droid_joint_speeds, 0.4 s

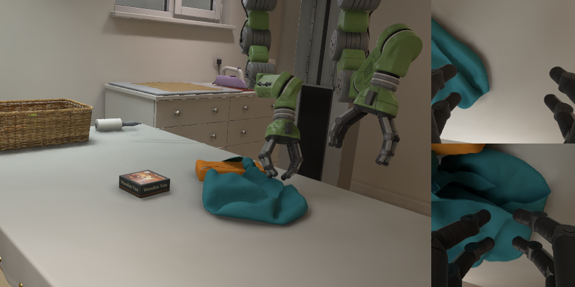R joints -55 -4 38 62 149 82 68, 408 219 792, 35 29 -89, -80 59 -12, 24, tips 18 -21 146, 18 19 146, -18 18 146, -18 -18 146. L joints 45 -13 48 86 77 -150 -65, 404 432 908, 24 -10 -97, 0 99 -11, 104, tips 18 60 147, 18 -60 147, -18 -59 146, -18 60 147. Torso joints 726. Camera 1296 870 1123, -68 -70 -23, -72 69 7

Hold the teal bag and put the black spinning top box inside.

[0.01, 0.04, 0.04, -0.04, -0.02, 0.13, -0.07, 0.70, -0.001, -0.005, 0.000, 0.000, 0.008, 0.001, 0.000, 0.016, 0.000, 0.000, -0.013, 0.000, 0.00, 0.00, 0.00, 0.00, 0.00, 0.00, 0.00, 0.18, 0.000, 0.000, 0.000, 0.000, 0.000, 0.000, 0.000, 0.000, 0.000, 0.000, 0.000, 0.000, 0.000]
